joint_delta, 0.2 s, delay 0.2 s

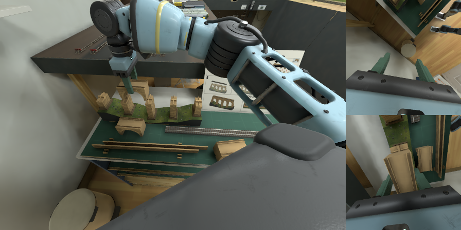R joints 128 10 -88 62 97 -97 -8, 604 -56 196, 0 0 -100, -87 50 0, 56. L joints -37 147 87 67 -75 108 -55, 589 266 322, 1 1 -100, -100 1 -1, 70. Torso joints 392. Base. Head -26 50. Camera 189 -34 471, 58 -28 -77, -43 -90 0

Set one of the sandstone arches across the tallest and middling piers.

R489510500518494512507490 L500499500501500500500500 B500500500 E501500
